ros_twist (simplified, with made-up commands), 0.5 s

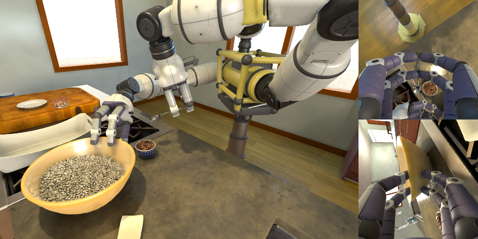R 784 525 101, 14 92 -37, -8 -37 -93, 27, tips 29 -30 234, 29 22 234, -29 20 234, -29 -26 234. L 496 401 184, -30 -20 -93, -12 98 -17, 5, tips 29 16 210, 29 -14 211, -29 -12 211, -29 13 211. Camera 591 1095 466, -11 -90 -43, -99 11 3

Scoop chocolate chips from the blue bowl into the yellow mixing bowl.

right_twist: {linear: {x: 0.000, y: 0.000, z: 0.000}, angular: {x: 0.00, y: 0.00, z: 0.00}}
right_gripper: {position: 0.012}
right_thumb: {thumb_x: 0.000, thumb_y: 0.000, thumb_z: 0.000}
right_index: {index_x: 0.000, index_y: 0.000, index_z: 0.000}
right_middle: {middle_x: 0.000, middle_y: 0.000, middle_z: 0.000}
right_ring: {ring_x: 0.000, ring_y: 0.000, ring_z: 0.000}
left_twist: {linear: {x: 0.043, y: -0.002, z: 0.024}, angular: {x: -0.23, y: 0.38, z: 0.50}}
left_gripper: {position: 0.000}
left_thumb: {thumb_x: 0.000, thumb_y: 0.000, thumb_z: 0.000}
left_index: {index_x: 0.000, index_y: 0.000, index_z: 0.000}
left_middle: {middle_x: 0.000, middle_y: 0.000, middle_z: 0.000}
left_ring: {ring_x: 0.000, ring_y: 0.000, ring_z: 0.000}
